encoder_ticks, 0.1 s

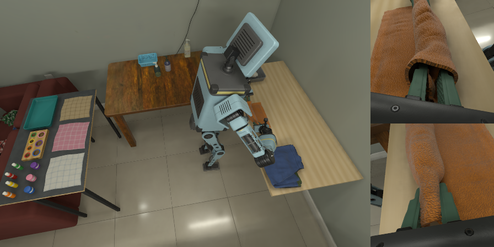R joints 52 51 -84 105 -70 27 -75, 328 -89 825, 1 84 -55, 100 -1 1, 19. L joints 93 43 -140 106 32 20 173, 325 108 839, 0 -86 -52, -88 25 -40, 15. Torso joints 505. Base. Camera -341 -901 2207, 5 55 -83, 99 -15 -4
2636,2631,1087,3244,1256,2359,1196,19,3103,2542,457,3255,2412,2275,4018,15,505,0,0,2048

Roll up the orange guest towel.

2637,2631,1086,3243,1254,2359,1198,11,3112,2547,449,3258,2409,2281,4021,14,505,0,0,2048
